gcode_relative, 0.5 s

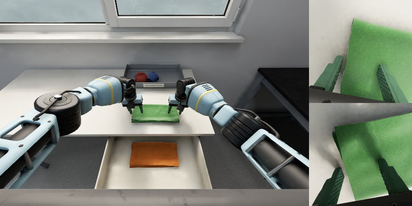R 620 -122 785, 0 14 -99, 1 99 14, 58. L 623 111 786, -1 -13 -99, -1 -99 13, 57. Base. Head 0 48. Camera 157 0 1377, 67 0 -74, 0 -100 0

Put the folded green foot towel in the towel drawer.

T1 G91 G1 X0.1 Y0.2 Z-8.4
T2 G91 G1 X0.2 Y-0.2 Z-8.3
